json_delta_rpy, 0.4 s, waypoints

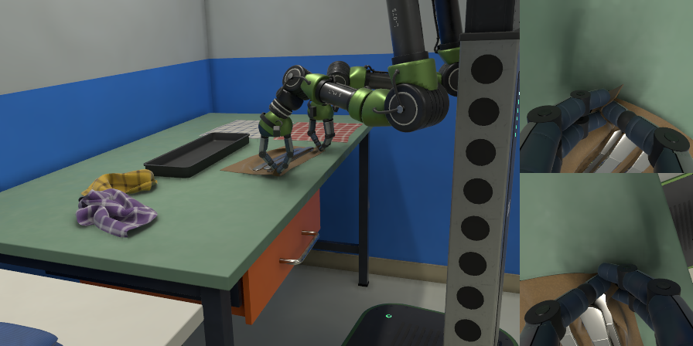R 388 -148 817, 0 0 -100, -97 24 0, 0, tips 0 -4 145, 12 1 146, -12 9 146. L 383 162 830, 0 0 -100, 91 42 0, 0, tips 0 5 145, 12 -5 147, -12 -6 146. Base. Camera -250 1322 1204, 49 -82 -28, -87 -50 -5

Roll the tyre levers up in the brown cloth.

{"right": {"position": {"x": -4.7, "y": 0.5, "z": -3.4}, "rotation": {"roll": -0.2, "pitch": 0.3, "yaw": -0.1}, "thumb": {"thumb_x": 0.0, "thumb_y": 15.6, "thumb_z": -7.8}, "index": {"index_x": 0.0, "index_y": -9.8, "index_z": -4.7}, "middle": {"middle_x": 0.0, "middle_y": -13.7, "middle_z": -5.3}}, "left": {"position": {"x": -0.3, "y": 0.2, "z": 0.3}, "thumb": {"thumb_x": 0.0, "thumb_y": -25.3, "thumb_z": -16.7}, "index": {"index_x": 0.0, "index_y": 22.3, "index_z": -12.2}, "middle": {"middle_x": 0.0, "middle_y": 21.5, "middle_z": -11.8}}}
